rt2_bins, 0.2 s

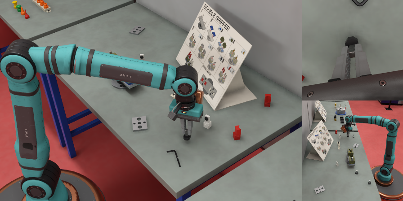R 538 -398 54, 0 0 -100, -54 84 0, 10. Base. Camera -164 -1333 1119, 41 67 -62, 82 -57 -8

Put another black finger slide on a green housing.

0 130 168 138 128 128 72 254 128 128 128
